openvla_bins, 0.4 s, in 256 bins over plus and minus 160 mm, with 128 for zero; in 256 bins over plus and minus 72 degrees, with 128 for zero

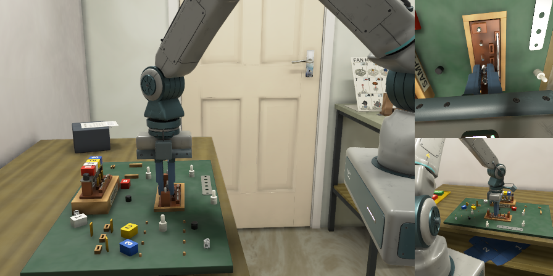R -87 107 846, 1 97 25, 100 -2 5, 10. Base. Camera 354, 0 -97 -25

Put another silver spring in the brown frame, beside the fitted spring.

128 128 128 128 128 128 37 128 128 128
